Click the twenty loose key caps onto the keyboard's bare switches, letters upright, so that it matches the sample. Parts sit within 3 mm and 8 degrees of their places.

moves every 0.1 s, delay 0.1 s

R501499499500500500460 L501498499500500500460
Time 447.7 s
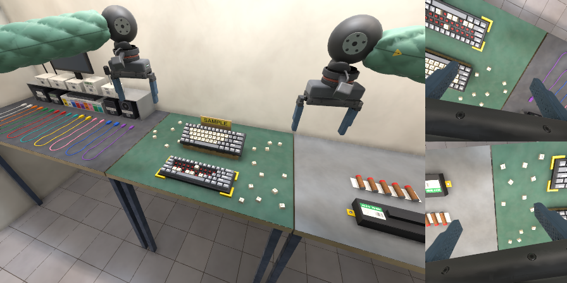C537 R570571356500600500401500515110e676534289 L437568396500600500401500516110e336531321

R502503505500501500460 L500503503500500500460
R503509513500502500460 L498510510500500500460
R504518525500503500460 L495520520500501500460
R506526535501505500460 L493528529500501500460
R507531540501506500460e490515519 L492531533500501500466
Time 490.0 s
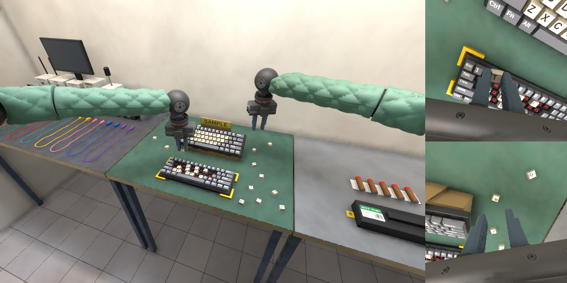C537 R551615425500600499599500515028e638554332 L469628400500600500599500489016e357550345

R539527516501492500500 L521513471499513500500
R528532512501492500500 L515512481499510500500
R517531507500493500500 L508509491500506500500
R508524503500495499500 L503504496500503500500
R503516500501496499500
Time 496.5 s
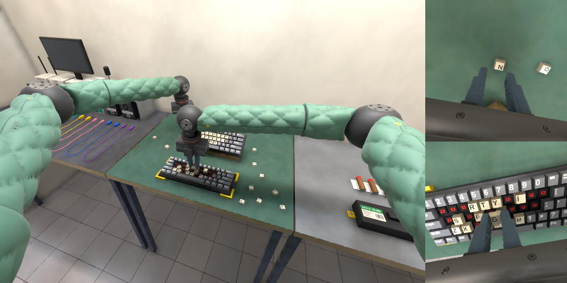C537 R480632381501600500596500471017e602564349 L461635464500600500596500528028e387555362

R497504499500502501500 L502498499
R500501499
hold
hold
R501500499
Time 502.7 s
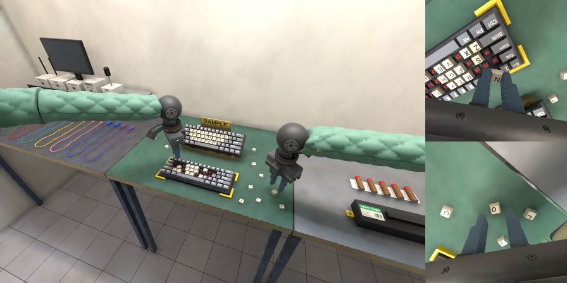C537 R557635360500600500552500415028e668564303 L462629394500600501449499586016e351548340

L519501477499482500500
L521501478500481500500
L521501480500481500500
L522503481500482500500
L522504482500482499500e517503513
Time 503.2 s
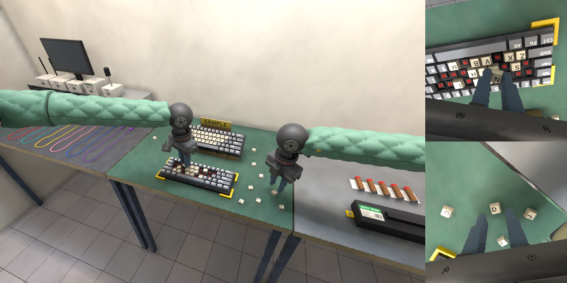C537 R557635360500600500552500415028e668564303 L473630383499600500423500563016e356550344

L520506485500482499500
L516506488500482500500
L510506492500486500500
L505505496500491500500
hold
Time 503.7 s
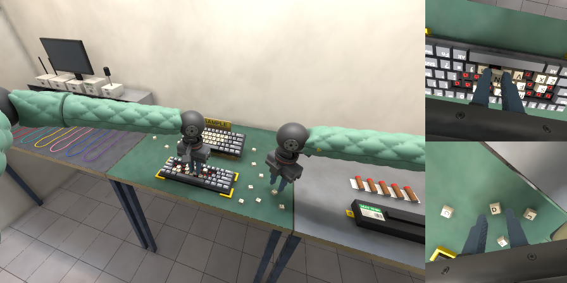C537 R557635360500600500552500415028e668564303 L483634376500600500407500536016e362551349

hold
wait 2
L500499499
hold
L500500499
hold
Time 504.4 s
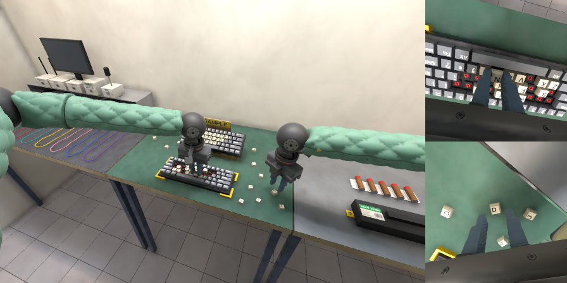C537 R557635360500600500552500415028e668564303 L483635376500600500405500532016e363552350

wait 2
L499500500500499500500
L499501500
L499501500
L500501499501500500510
L500500499501500500503
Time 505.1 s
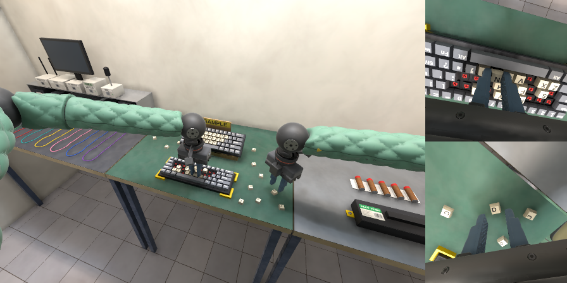C537 R557635360500600500552500415028e668564303 L483636376500600500405500531016e363552350

L500499499500500500500
L500497499
L500495499
hold
hold
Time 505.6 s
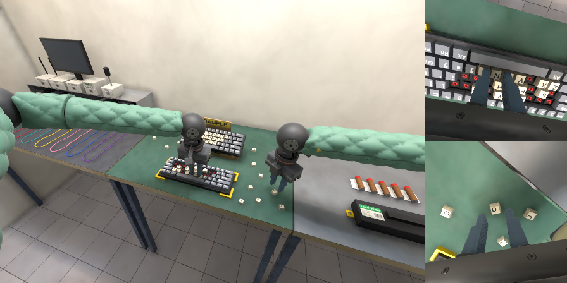C537 R557635360500600500552500415028e668564303 L483635376500600500405500531019e363552350

hold
R500503499 L500499499500500500481
R499508499
R499511500
R499512500
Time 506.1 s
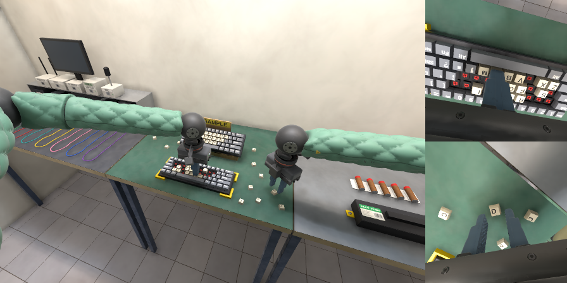C537 R557637360500600499552500415028e668565303 L483635376500600500405500531000e363552350

R499512499 L500500499
R500511499 L500502498
R500507499 L500505498
R500503499 L500506499
L500507499
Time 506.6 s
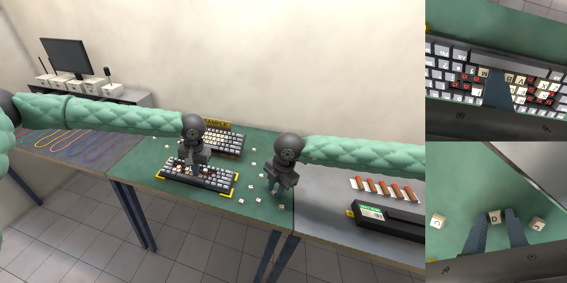C537 R557643360500600500552500415028e667569303 L483636376500600500405500531000e363553350

hold
R500499500500500500472
hold
hold
hold
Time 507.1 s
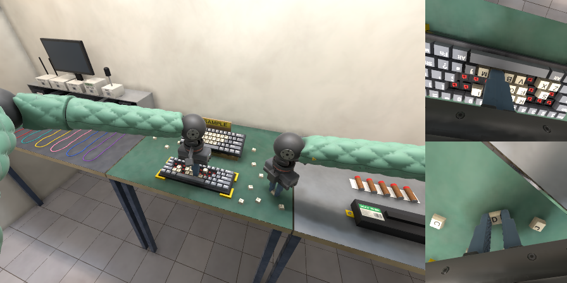C537 R557643361500600500552500415017e667569304 L483636376500600500405500531000e363553350

hold
hold
R493491501501498500500 L500498498e503497502
R485483503501496500500 L499489500500500500528
R471479507500493500500 L496483506500503500500
R459479510500490500500e469493536 L491481514500506500500
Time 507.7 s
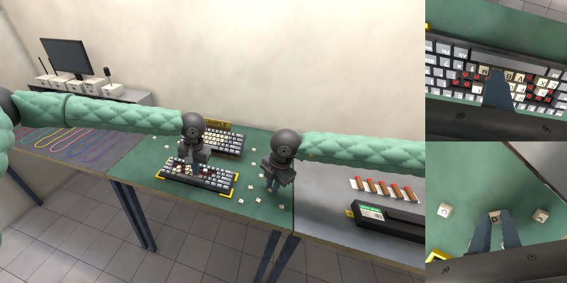C537 R552639362500600500556500417017e665568306 L482634376500600500405500532000e362551350

R453483512500489499500e462493541 L486480527500509500500
R452487514500490500500e460498539 L484479538500512500500
R451490513500490500500e459500537 L485480544500513500500
R452492513501490500500e457500535 L487480545501513500500
R451493513501490501500e455502533 L489481546501513500500
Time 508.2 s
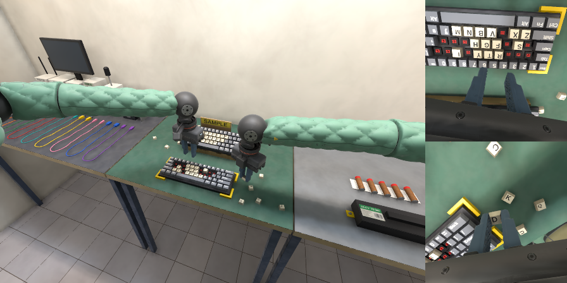C537 R527632369501600500571499429017e647564325 L475624395500600499414500550028e360547347

R451493513500490501500e456503530 L491482546500513500500
R452495513500489501500e454504528 L494484546500513500500
R451496513501489500500e452502527 L496484548501513500500
R452497513501490500500e453504524 L497486549501513500500
R451498513500490501500e452503522 L499487549501513500500
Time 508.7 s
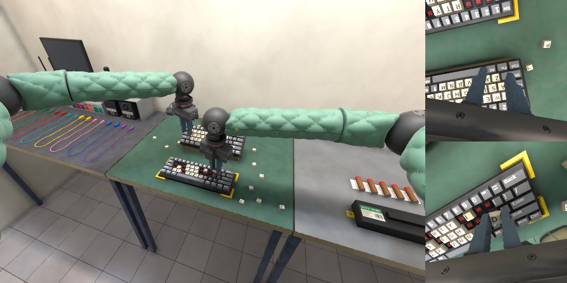C537 R500630376500600500583500445017e623563341 L471615421500600499429501570028e365544350

R451500514500490501500e450506520 L502489550501513500500
R453501513501490500500 L505492549501513501500
R457503511501489500500 L507496550501513501500
R465506509501490500500 L508501548501513500500e543511522
R476508506501492501500 L511506548501513500500e549512523
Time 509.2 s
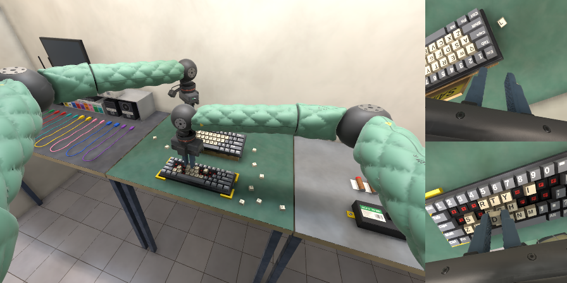C537 R474632383501600500593499462017e598564350 L472612449500600499448501586028e380545359

R489507503500495501500 L513512545501513500500e550517521
R497503500 L514524539501513500500e551522520
L512533531501513501500
R500499498501500500500 L509536521502513501500
L506535510502512500500
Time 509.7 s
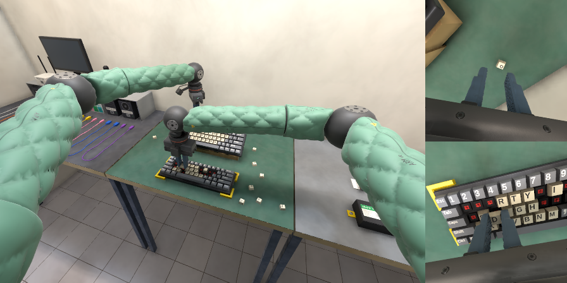C537 R469634384500600500595500468017e590566351 L478623470500600499471501596028e402550368

L503527503501510500500
R500498499 L501515500500507500500
L501506499
hold
hold
